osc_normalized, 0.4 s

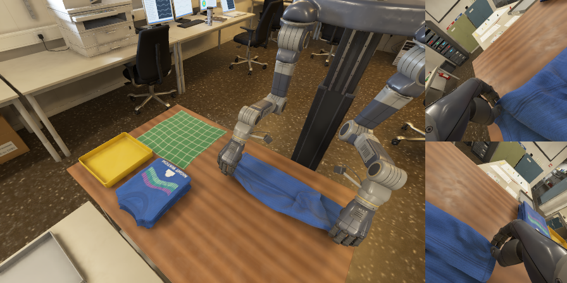R 502 -181 845, 0 0 -100, 100 0 0, 0, tips 16 43 122, 21 57 125, 4 58 125, -12 53 122, -27 55 109. L 496 223 845, 0 0 -100, -100 9 0, 1, tips 16 -43 122, 21 -60 125, 4 -59 124, -12 -56 122, -28 -57 109. Base. Camera 977 95 1514, -58 -46 -68, -63 78 1

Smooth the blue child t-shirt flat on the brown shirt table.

[-0.028, -0.008, 0.100, 0.004, -0.059, -0.002, 1.00, 0.000, 0.000, 0.000, 0.000, 0.000, 0.000, 0.000, 0.000, 0.000, 0.000, 0.000, 0.000, 0.000, 0.000, 0.000, -0.010, 0.056, 0.097, -0.005, -0.058, 0.090, 1.00, 0.000, 0.000, 0.000, 0.000, 0.000, 0.000, 0.000, 0.000, 0.000, 0.000, 0.000, 0.000, 0.000, 0.000, 0.000, 0.000, 0.000, 0.000]
